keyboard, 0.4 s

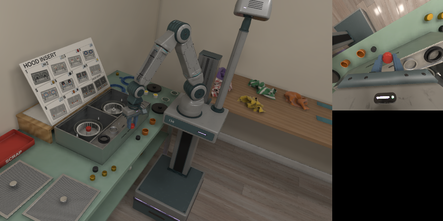R -49 847 1073, 0 100 0, -72 -1 -69, 29. Base. Camera 1834, 9 56 83, 99 -16 0

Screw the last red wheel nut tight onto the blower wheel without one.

> a48 r5 w89 q3 x29
